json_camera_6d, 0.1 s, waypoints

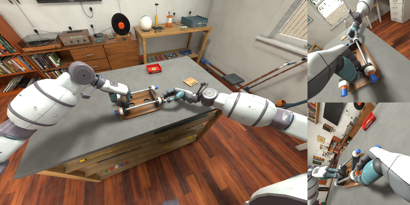R 64 -20 627, -92 36 -16, -33 -46 83, 12, tips 21 39 153, 34 72 155, 9 71 154. L -175 9 595, 0 65 76, -93 27 -23, 7, tips 22 -43 153, 30 -70 154, 5 -72 154. Camera 519, 0 -65 -76
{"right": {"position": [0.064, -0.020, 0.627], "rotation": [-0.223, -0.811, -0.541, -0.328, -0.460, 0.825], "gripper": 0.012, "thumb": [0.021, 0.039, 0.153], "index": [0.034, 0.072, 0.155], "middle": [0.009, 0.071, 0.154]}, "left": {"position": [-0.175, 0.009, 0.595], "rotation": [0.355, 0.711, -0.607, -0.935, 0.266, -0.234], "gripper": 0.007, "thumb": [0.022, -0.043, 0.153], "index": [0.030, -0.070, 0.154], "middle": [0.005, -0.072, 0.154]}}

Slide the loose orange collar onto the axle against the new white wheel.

{"right": {"position": [0.060, -0.019, 0.626], "rotation": [-0.232, -0.807, -0.543, -0.324, -0.462, 0.826], "gripper": 0.000, "thumb": [0.022, 0.047, 0.150], "index": [0.032, 0.065, 0.153], "middle": [0.009, 0.067, 0.152]}, "left": {"position": [-0.174, 0.009, 0.595], "rotation": [0.354, 0.711, -0.607, -0.935, 0.266, -0.234], "gripper": 0.000, "thumb": [0.024, -0.059, 0.148], "index": [0.029, -0.059, 0.150], "middle": [0.006, -0.069, 0.153]}}
